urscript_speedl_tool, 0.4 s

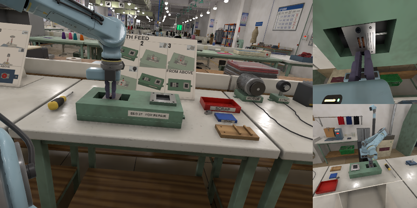R -134 221 625, 1 100 0, 100 -1 8, 8. Base. Camera 298, 3 36 93, 100 -8 0

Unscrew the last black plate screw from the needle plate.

speedl(in_tool([0.009, -0.003, 0.000, 0.01, 0.01, -2.22]), a=5)
rq_move(254)
set_base([0.000, 0.000, 0.000])
